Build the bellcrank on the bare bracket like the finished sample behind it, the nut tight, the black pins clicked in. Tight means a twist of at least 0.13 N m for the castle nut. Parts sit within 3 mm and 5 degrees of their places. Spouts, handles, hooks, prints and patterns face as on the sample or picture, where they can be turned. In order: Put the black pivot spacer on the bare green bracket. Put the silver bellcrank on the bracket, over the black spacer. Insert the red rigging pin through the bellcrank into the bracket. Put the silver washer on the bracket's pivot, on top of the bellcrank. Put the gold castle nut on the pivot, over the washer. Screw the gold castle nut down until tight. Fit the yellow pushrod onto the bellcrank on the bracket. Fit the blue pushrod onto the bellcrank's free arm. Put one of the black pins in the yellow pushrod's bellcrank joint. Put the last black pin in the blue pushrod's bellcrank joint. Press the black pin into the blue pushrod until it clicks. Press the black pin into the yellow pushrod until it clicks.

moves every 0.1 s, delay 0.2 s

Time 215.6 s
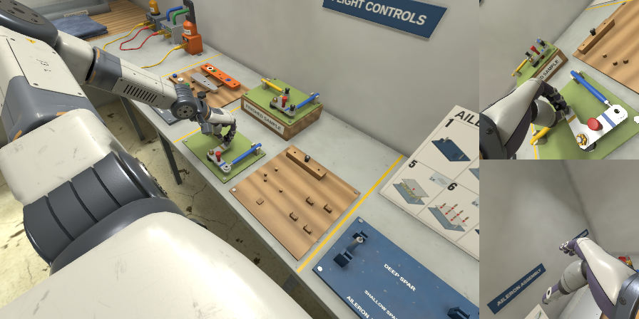C550 R650519220559526577580464451096t515488623i521606624m504606625r487607622l472604602e608591159 L488637390504600506414507449003t515463624i524446625m505443625r490457556l478458551e413537342 E549550

hold
hold
hold
L500500500t500486496i498506498m500508497
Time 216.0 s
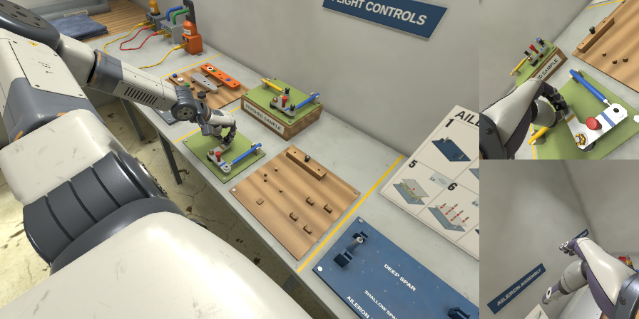C550 R650519220559526577580464451096t515488623i521606624m504606625r487607622l472604602e608591159 L488639389504600506414507449003t515463624i524446625m505443625r490457556l478458551e413538342 E549550

L500499500t500495499i499502499m500503499
L500499500t500501500i500499500m500499500
L500498500501500500500t500503500i500497500m500497500
Lt500505500i500495500m500495500
L500497500t500517499i501482499m500484499r500502504l501502503
